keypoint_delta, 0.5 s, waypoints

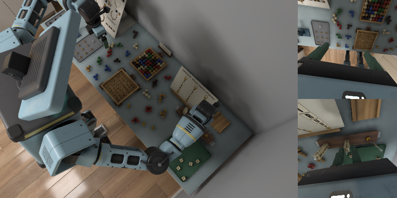R 217 1212 296, 0 100 0, 71 0 -70, 23. L -277 1018 685, 0 100 0, 58 0 -82, 110. Base. Camera 1310, -3 94 33, 100 3 0

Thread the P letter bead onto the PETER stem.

R478496474500500501499501501 L500500499500500502500500502 B500500500
